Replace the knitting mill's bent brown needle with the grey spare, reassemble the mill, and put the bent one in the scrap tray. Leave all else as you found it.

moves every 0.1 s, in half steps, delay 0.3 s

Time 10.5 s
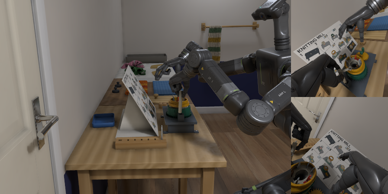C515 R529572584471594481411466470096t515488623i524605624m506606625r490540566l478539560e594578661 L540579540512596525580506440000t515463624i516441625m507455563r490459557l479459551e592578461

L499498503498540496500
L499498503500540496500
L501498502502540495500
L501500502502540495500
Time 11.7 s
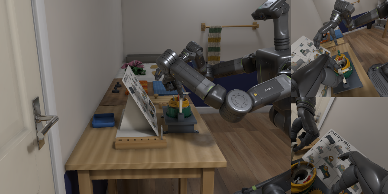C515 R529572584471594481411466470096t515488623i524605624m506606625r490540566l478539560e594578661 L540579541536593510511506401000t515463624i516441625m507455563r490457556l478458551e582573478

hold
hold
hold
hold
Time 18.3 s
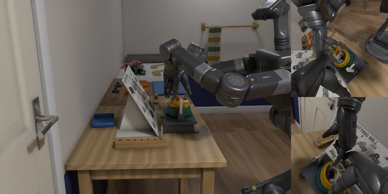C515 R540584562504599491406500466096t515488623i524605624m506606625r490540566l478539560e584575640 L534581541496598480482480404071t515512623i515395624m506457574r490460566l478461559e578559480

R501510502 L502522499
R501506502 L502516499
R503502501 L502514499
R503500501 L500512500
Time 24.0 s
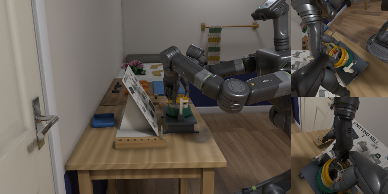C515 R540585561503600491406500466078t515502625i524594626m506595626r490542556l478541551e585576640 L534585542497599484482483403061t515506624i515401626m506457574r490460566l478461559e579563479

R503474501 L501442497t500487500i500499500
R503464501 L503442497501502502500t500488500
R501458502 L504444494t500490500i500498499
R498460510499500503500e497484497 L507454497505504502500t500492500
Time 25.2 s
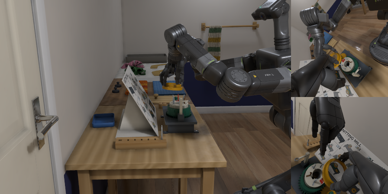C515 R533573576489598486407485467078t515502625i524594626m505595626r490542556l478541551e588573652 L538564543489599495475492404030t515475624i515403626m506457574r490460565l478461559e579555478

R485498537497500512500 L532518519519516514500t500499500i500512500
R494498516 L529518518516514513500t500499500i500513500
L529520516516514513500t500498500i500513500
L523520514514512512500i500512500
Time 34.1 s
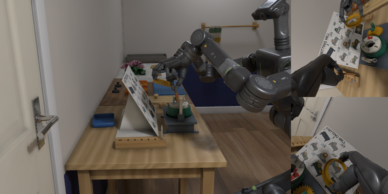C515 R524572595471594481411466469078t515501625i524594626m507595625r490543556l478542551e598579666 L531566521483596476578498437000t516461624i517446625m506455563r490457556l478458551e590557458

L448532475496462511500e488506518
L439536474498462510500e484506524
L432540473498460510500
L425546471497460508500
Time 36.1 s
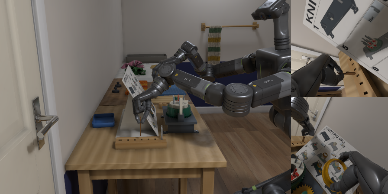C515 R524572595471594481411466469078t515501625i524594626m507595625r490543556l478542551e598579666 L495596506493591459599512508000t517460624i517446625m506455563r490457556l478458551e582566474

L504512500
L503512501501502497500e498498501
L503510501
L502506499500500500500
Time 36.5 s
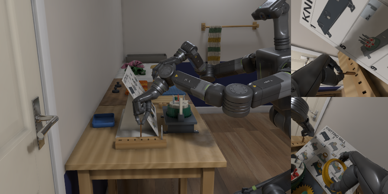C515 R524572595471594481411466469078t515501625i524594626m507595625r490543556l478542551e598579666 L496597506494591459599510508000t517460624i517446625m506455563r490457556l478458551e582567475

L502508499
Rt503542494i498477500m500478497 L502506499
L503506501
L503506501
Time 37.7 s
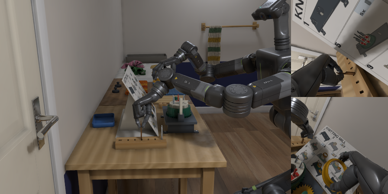C515 R524572595471594481411466469078t516501625i524594626m506595625r490543556l478542551e598579666 L496600506494591459599509507000t516460624i517446625m506455563r490457556l478458551e582568475

hold
hold
hold
L503496501
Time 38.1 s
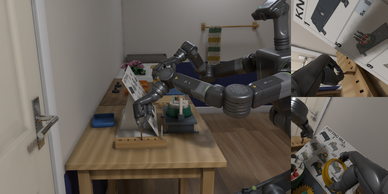C515 R524572595471594481411466469078t516501625i524594626m506595625r490543556l478542551e598579666 L496600506495591459599509507000t517460624i517446625m506455563r490457556l478458551e582567474

L503492501
L502486499
L501482497t501490497
L501484497
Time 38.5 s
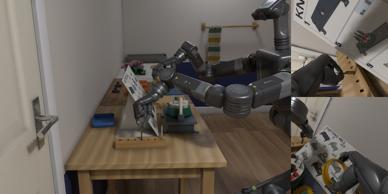C515 R524572595471594481411466469078t516501625i524594626m506595625r490543556l478542551e598579666 L497600506495591459599509507000t517460624i517446625m506455563r490457556l478458551e582567474

L502488499
hold
hold
hold
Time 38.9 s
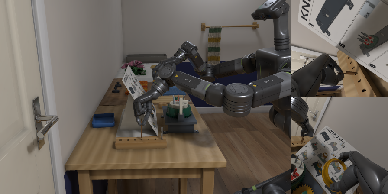C515 R524572595471594481411466469078t516501625i524594626m506595625r490543556l478542551e598579666 L496597505495591459599509507000t517460624i517446625m506455563r490457556l478458551e582566474

L502498499500502500500
L500500500499504498500
L499502498500508496500
L497504499499510494500
L499506498498508496500
Rt501541494 L500506500499504498500
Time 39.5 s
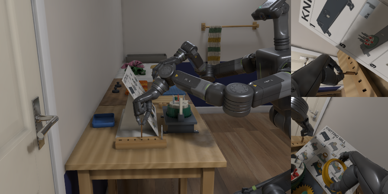C515 R524572595471594481411466469078t516501625i524594626m506595625r490543556l478542551e598579666 L496597505495591459599508506000t517460624i517446625m506455563r490457556l478458551e582566474

L503504501
L502502499
hold
hold
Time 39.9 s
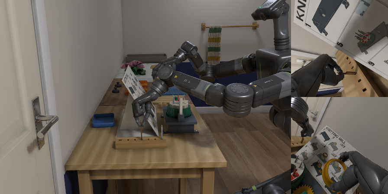C515 R524572595471594481411466469078t516501625i524594626m506595625r490543556l478542551e598579666 L496599505495591459600505501000t517460624i517446625m506455563r490457556l478458551e582567474

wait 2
L503498501
hold
L503500501
L503502501
L503504501
L503504501
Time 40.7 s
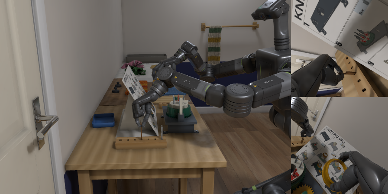C515 R524572595471594481411466469078t515501624i524594626m506595625r490543556l478542551e598579666 L496599505495591459600505501000t517460624i517446625m506455563r490457556l478458551e582567474

L503504501
L502506499
L502508499
L502510499
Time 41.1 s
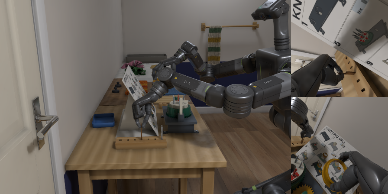C515 R524572595471594481411466469078t515501624i524594626m506595625r490543556l478542551e598579666 L496600505495591459600505501000t517460624i517446625m506455563r490457556l478458551e582567474

Rt503542494 L502510499
L502510499
L502508499
L502506499
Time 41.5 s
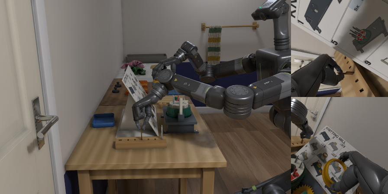C515 R524572595471594481411466469078t515501624i524594626m506595625r490543556l478542551e598579666 L496603505495591459600505501000t517460624i517446625m506455563r490457556l478458551e582568474

L503504501t500490496
L503502501
hold
hold
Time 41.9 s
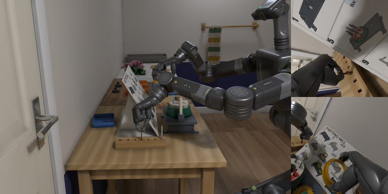C515 R524572595471594481411466469078t515501624i524594626m506595625r490543556l478542551e598579666 L496605505495591459600505501000t517460624i517446625m506455563r490457556l478458551e583569474

Lt501492497i501509497
Lt500497499i500503499
Lt500501500i500499500
Lt500501500i500499500
Lt500502500i500498500
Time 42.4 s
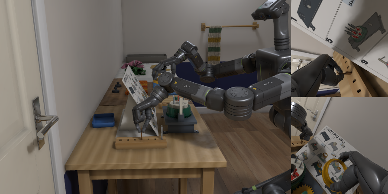C515 R524572595471594481411466469078t515501624i524594626m506595625r490543556l478542551e598579666 L496605505495591459600505501000t516460624i517446625m506455563r490457556l478458551e583570474

Lt500502500i500498500
Lt500506500i499493500m500500502r500501501l500501501
Lt500506500m500499504r500502504l500500503
Lm500500505r500501503l501502505
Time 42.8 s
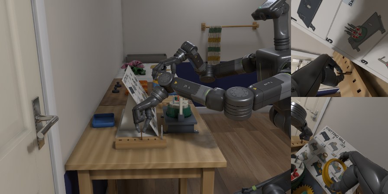C515 R524572595471594481411466469078t515501624i524594626m506595625r490543556l478542551e598579666 L496605505495591459600505501000t515462624i516444626m506455563r490457556l478458551e583570474

Lm500501507r500501507l501501503
Lr500501505l501502504
L503494501m500501504r500501505l501501504
L502488504t500501501m500501503r500500502l501501503
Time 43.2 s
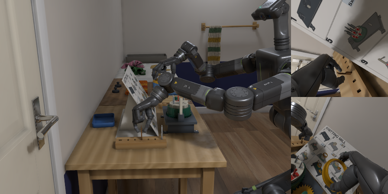C515 R524572595471594481411466469078t515501624i524594626m506595625r490543556l478542551e598579666 L496605505495591459600505501007t515468624i516438626m506455567r490459559l478459554e583570474

L501476508m500500502r500500502l500500502
L506464513m500500502
L522452510
L543448508503500501500e506478478
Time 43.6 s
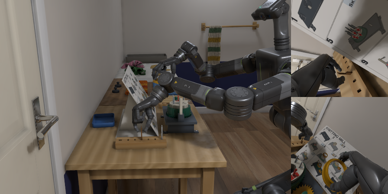C515 R524572595471594481411466469078t515501624i524594626m506595625r490543556l478542551e598579666 L496605505495591459600505501007t515469624i516437626m506457572r490460565l479461559e582569474

L567460515513500501500
L584476523522498501500
L584488512526496504500
L569496494524494505500
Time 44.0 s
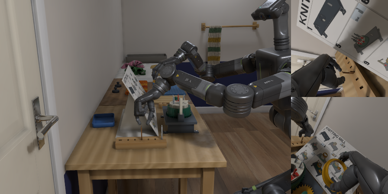C515 R524572595471594481411466469078t515501624i524594626m506595625r490543556l478542551e598579666 L499597508495591459600506501008t515470625i516437626m506457574r490460566l478461559e582566472

L544504481517494504500
L524510479510496502500
L509508485
hold
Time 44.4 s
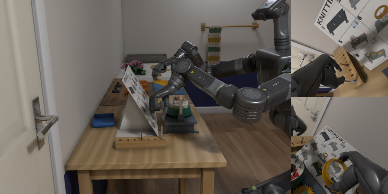C515 R524572595471594481411466469078t515501624i524594626m506595625r490543556l478542551e598579666 L515594510492596474600509504008t515470625i516437626m506457574r490460566l478461559e589569462

hold
hold
L502508499500498500500
L503518497
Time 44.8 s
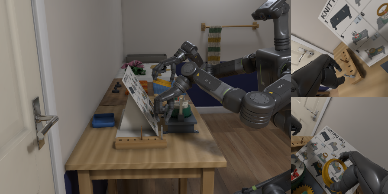C515 R524572595471594481411466469078t515501624i524594626m506595625r490543556l478542551e598579666 L517595507492597478599510506008t515470625i516437626m506457574r490460566l478461559e592570458

L503530492
L502534490502498499500
L501534491
L501528493
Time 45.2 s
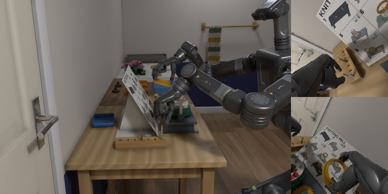C515 R524572595471594481411466469078t515501624i524594626m506595625r490543556l478542551e598579666 L518598507492597478599510507008t515470625i516437626m506457574r490460566l478461559e593571458

L502518495
L502508499501500502500
hold
L503498501
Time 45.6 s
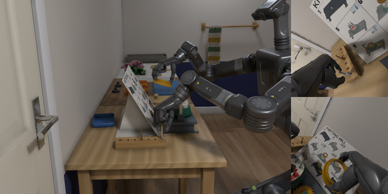C515 R524572594471594481411466469078t515501624i524594626m506595625r490543556l478542551e598579666 L518605505493597479599509508008t515470625i516437626m506457574r490460566l478461559e595574457

L502498499
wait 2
L499496503t500493500i501506500
L498494505500502500500
Li501506500
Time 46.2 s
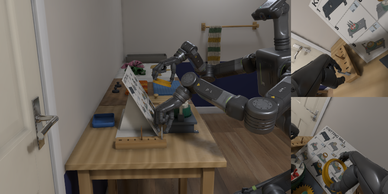C515 R524572595471594481411466469078t515501624i524594626m506595625r490543556l478542551e598579666 L517606505492597479599510508008t515470625i516437626m506457574r490460566l478461559e595575456

Lt500494500i500506500
Lt500494500i500506500
Lt499494499i500506499
Lt500495498i501505498m500500499
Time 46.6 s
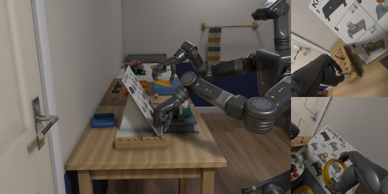C515 R524572595471594481411466469078t515501624i524594626m506595625r490543556l478542551e598579666 L517605506492597479599509507000t515464625i516443626m506457574r490460566l478461559e595575457

Lt501491496i502509496m500500497r500500497l501500498
Lt502488495i502512495
Lm500500497r500500497l501500497
Lt502488496i502512496m500500497r500500497l501500497
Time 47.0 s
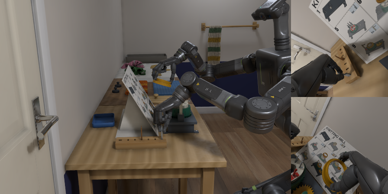C515 R524572595471594481411466469078t515501624i524594626m506595625r490543556l478542551e598579666 L517605506492597479599510507000t515461625i516445626m506457574r490460566l478461559e595575457

L503496501m500500497r500500497
L503494501m500500497r500500497l500500498
L503490501m500500497r500500497l500500498
L503488501e496488500
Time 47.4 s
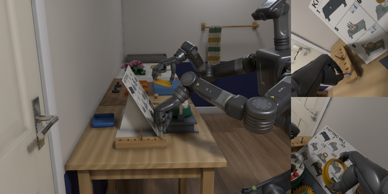C515 R524572595471594481411466469078t515501624i524594626m506595625r490543556l478542551e598579666 L517605506492597479599509507000t515460624i516446626m507456570r490460563l479461556e595575457

L502486499m500500497r500499497l500499498e497488499
L502488499
L503490501
Lm500499498r500499499l500499499
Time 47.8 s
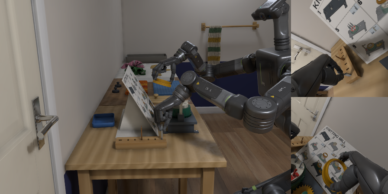C515 R524572595471594481411466469078t515501624i524594626m506595625r490543556l478542551e598579666 L517604506492597479599510507000t515460624i517446626m507456567r490460559l479461554e594574457

hold
hold
L500486500r499499499l500499499
L503472501
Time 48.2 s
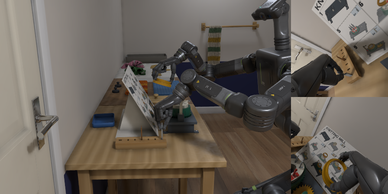C515 R524572594471594481411466469078t515501624i524594626m506595625r490543556l478542551e598579666 L517603506492597479599510507000t515460624i517446626m507456564r490459557l478460552e594573457

L503452501
L509440505500504500500
L531438517501514497500
L558442529502526495500
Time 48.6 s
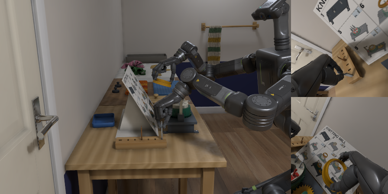C515 R524572594471594481411466469078t515501624i524594626m506595625r490543556l478542551e598579666 L517600506492597479599509507000t515460624i517446626m507455563r490458556l478458551e594572457

L572448536502534495500
L573454538504538494500
L566460537504540494500e514482481
Rt504541494m499478497 L560464533506540493500
